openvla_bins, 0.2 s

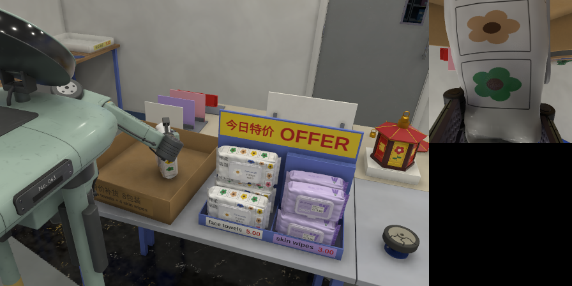R -190 -28 1355, -20 -18 96, -98 7 -18, 39. Base. Camera 1570, 3 -88 -48

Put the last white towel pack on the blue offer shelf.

129 114 120 112 128 124 67 128 128 128
